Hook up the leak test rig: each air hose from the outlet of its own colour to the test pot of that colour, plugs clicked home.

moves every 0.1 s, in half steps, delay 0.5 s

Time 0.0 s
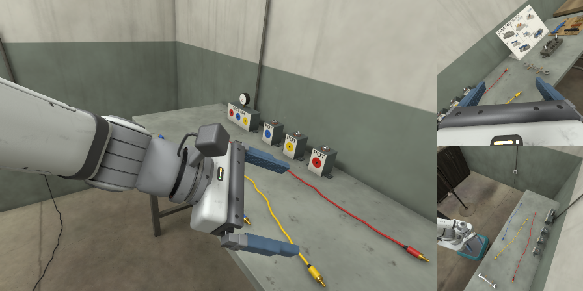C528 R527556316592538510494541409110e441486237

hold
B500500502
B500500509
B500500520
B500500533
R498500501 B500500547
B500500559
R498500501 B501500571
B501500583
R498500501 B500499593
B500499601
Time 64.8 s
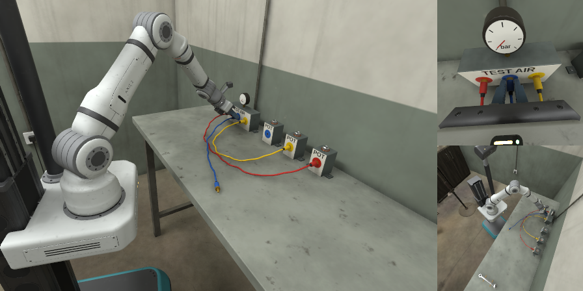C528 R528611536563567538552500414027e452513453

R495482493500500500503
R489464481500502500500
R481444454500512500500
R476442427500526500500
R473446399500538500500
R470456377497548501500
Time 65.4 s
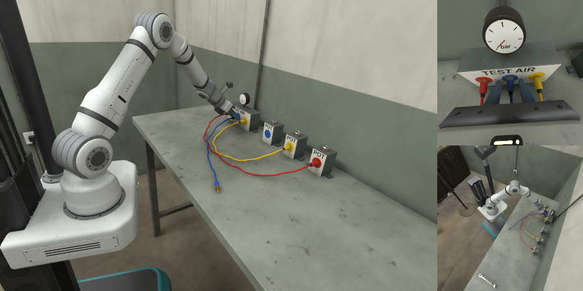C528 R527610536563567538552500414037e452512452

R471466367499556502500
R471476367499558502500
R475486368500560500500
R476492371497560501500
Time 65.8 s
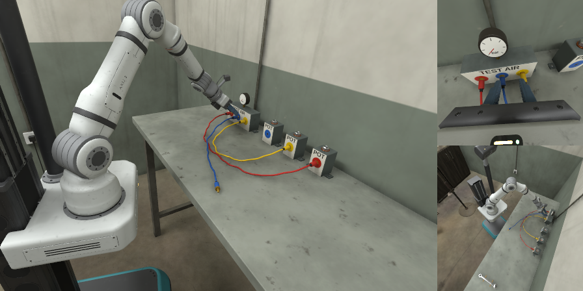C528 R523599523568567529538500408039e445503443

R476496374497562501500
R476500376497560501500
R476502376500560500500
R476506376500560500500
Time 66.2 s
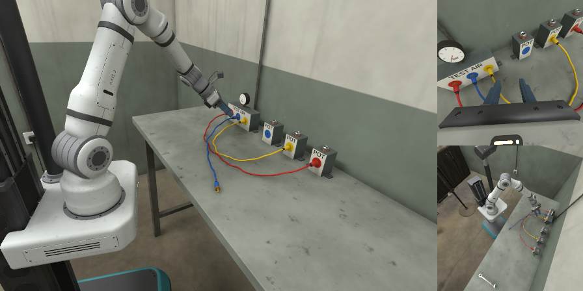C528 R516593493573568497496501400039e438495433

R476508376500562500500
R475514373497562501500
R474518370499560502500
R473524367500560500500
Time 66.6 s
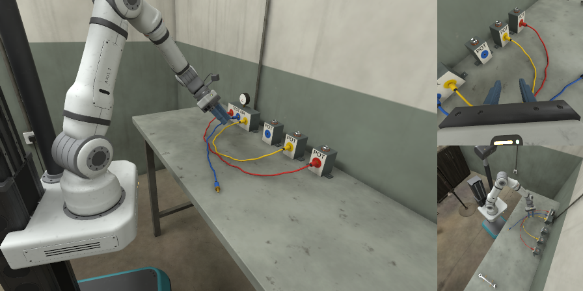C528 R512593472567568472461500408039e436492428

R475530368500556500500
R477538376499552502500
R484542395499542502500
R490542419500532500500
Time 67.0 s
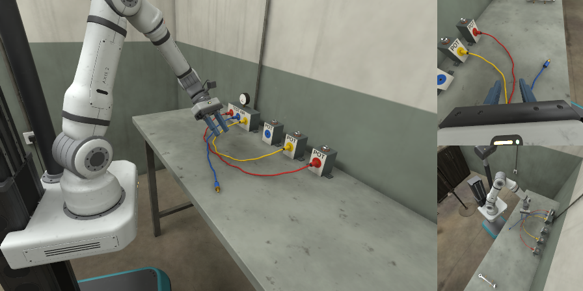C528 R507596447550569447428500431039e438491424

R495536448
R498526472500506500500
R501514489
R501504498
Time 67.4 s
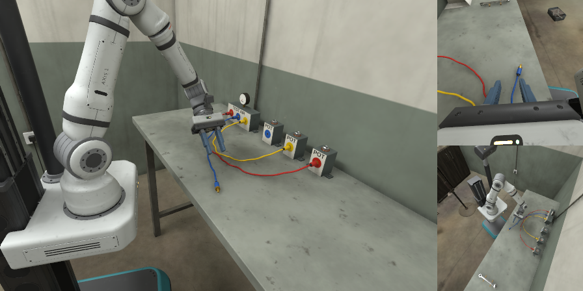C528 R502603422529569434408500460039e443491420

hold
hold
hold
R506514488
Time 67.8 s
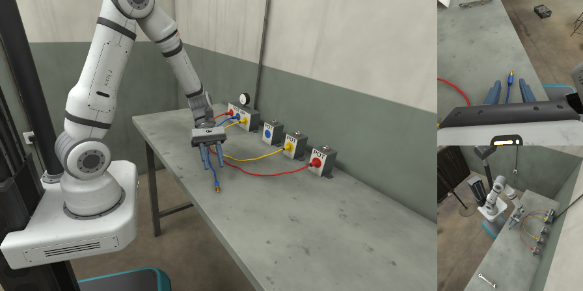C528 R502609415524569432406500467039e447493420

R510528476498500499500
R513542466
R512548468
R507544477
R505534487
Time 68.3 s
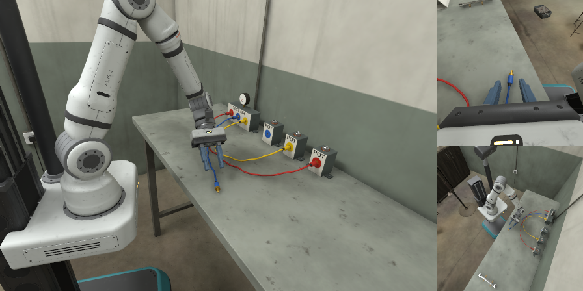C528 R502609415524569432406500467039e447493420

hold
R499506497
hold
R500500500500500500461
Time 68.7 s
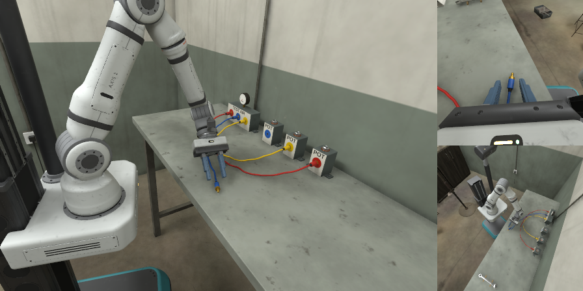C528 R504617409524568431405500467039e455497422

hold
hold
hold
hold
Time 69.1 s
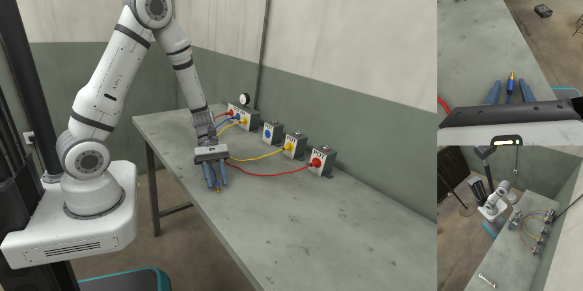C528 R505620408524568431406500467039e456498423

hold
hold
hold
hold
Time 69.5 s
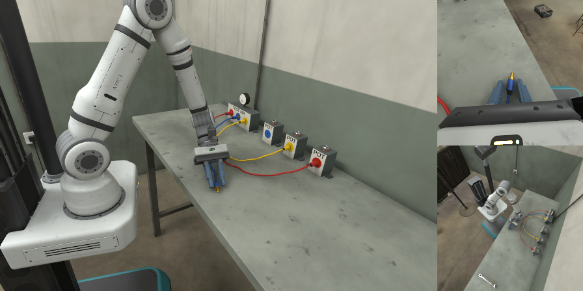C528 R505620408524568431406500467020e456498423

hold
R503482504500498500500
R505462512500494500500
R517444533500480500500
R528440555500464500500
R539446574499450502500
R543458582499444502500
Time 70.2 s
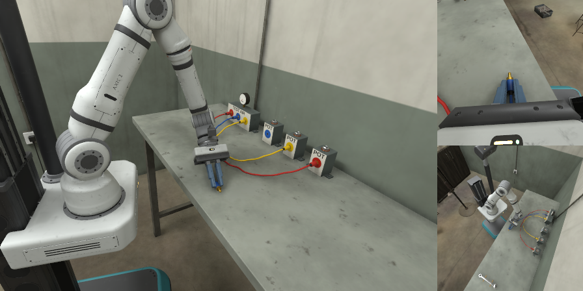C528 R505620408524568431406500467014e456497423

R546472586499442502500
R546482586500442500500
R543488583500440500500
R542490582500440500500
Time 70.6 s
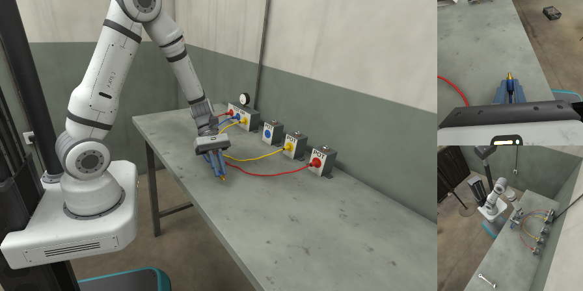C528 R509610416535568436413500451014e447492419

R540494581499440502500
R540498581499442502500
R540502581500442500500
R542502582500442500500
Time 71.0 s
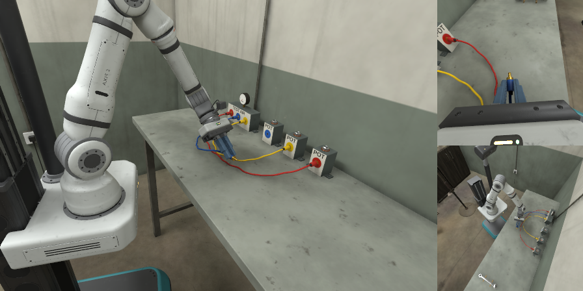C528 R518604433557568454438498421014e443491419

R541504583500442500500
R543508583500442500500
R545512583500442500500
R546516582500444500500
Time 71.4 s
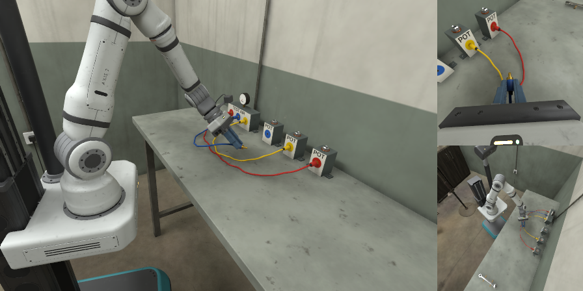C528 R526603449570568479475497403014e443491420

R545518574500452500500
R542520564500460500500
R535518547500470500500
R528516532500480500500
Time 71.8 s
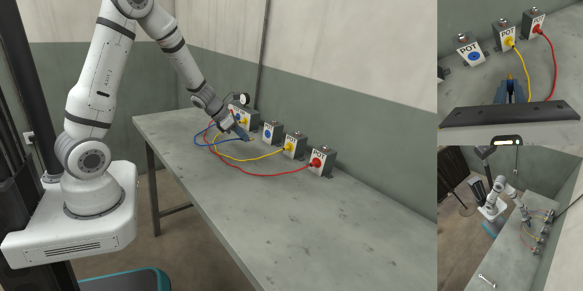C528 R535604466573568508515496401014e448494421

R524514523500490500500
R520512517
R513506509
hold
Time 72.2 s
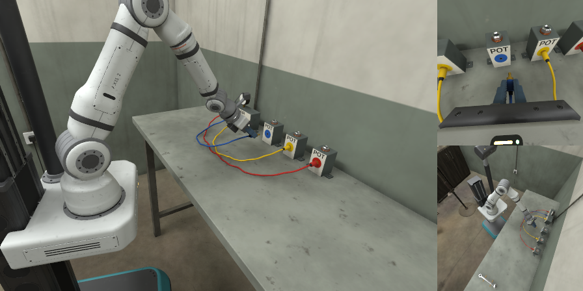C528 R544608480567568530545495411014e457498425

hold
hold
hold
R505500503500498500500
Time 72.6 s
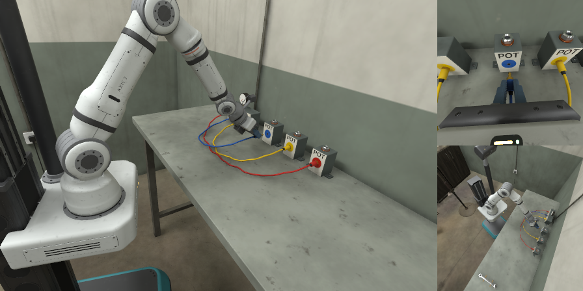C528 R548611484565568534551495414014e461501427

R512500508
R517500511499498502500
R519498512
R521498511500498500500
R521500511
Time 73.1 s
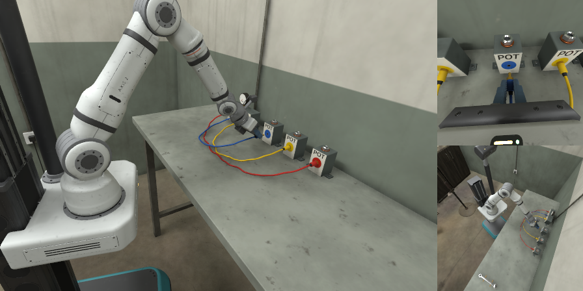C528 R549610485565568534551495414014e461502427

R521500513
R519498512
R526498515
R531498518
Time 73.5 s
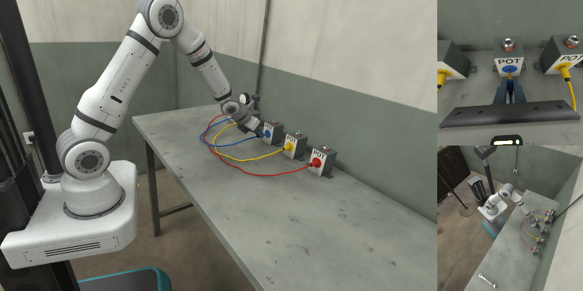C528 R553610487564569535552495415014e463503428

R532498521
R536498523
hold
hold
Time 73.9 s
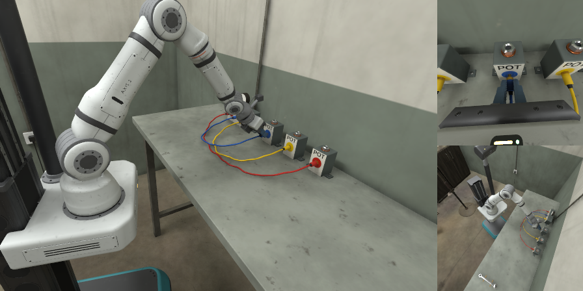C528 R555611488563569535553495415014e465505429

hold
R519496512503500495500
R510496507
R504496502
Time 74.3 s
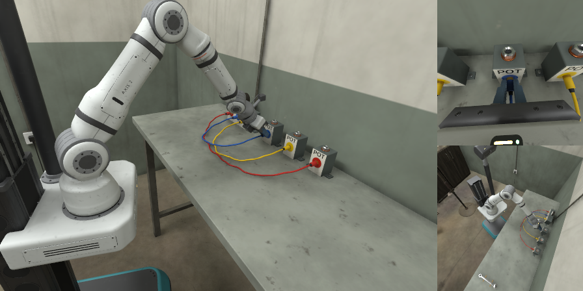C528 R556611489562570535553495415014e466506430

R496496498
R495496497
hold
hold
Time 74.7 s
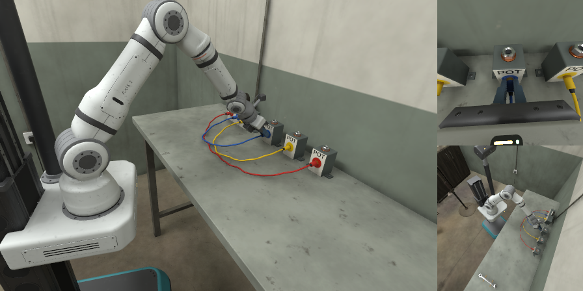C528 R556611489562570535553496415014e466505429

R496496498500500500522
R498498499
hold
R500496500
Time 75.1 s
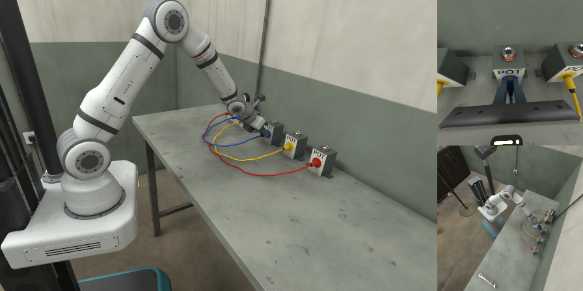C528 R556611489563569536553495415014e465505429

R496482496501500498500
R488464492502500496500
R476440486501496498500
R463424481498490499540
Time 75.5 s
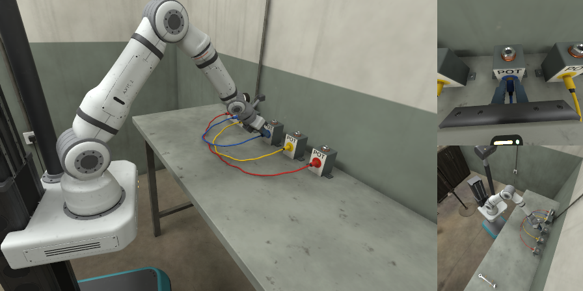C528 R556610489563569536553495415028e465505429

R449412472496484503540
R440414468497480505540
R440422468498480504540
R446436470499482502540
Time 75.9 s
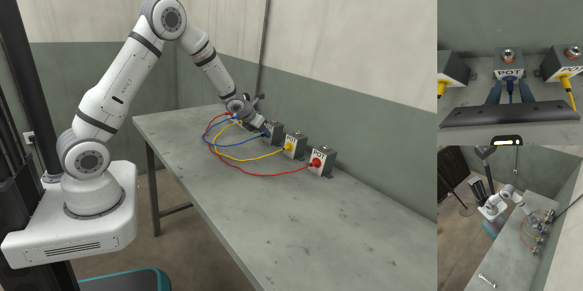C528 R555606488564567536553495415036e461501426

R456452476499488502540
R467464481502492501540
R478476486501496498535
R484484492
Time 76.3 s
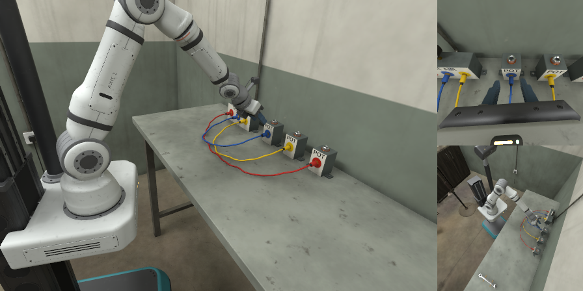C528 R544589483559569542562495422053e447491414

R493492496
hold
hold
hold
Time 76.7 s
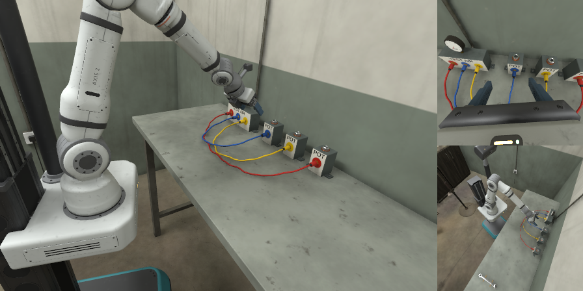C528 R536579478555569547568495427089e438487407

hold
hold
hold
hold
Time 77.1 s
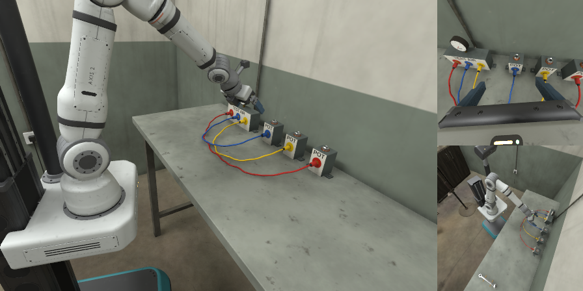C528 R535578477556569547568495427110e437487407

hold
hold
hold
hold
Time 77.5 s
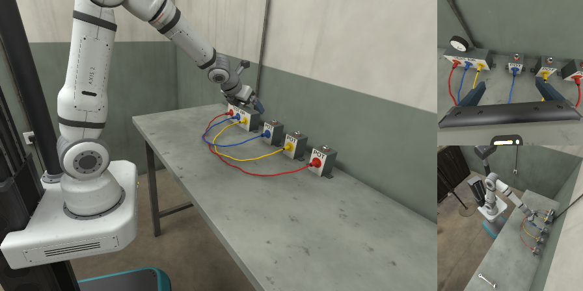C528 R535578477555569547568495427110e437487407

hold
hold
hold
hold
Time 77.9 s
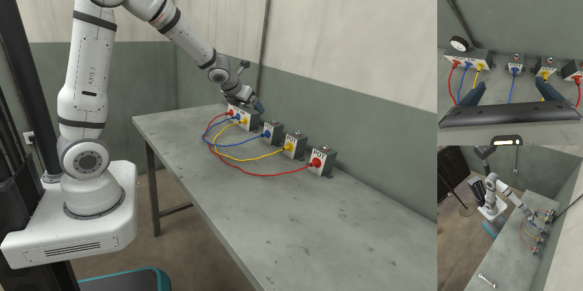C528 R535578477555569547568495427110e437487407

done
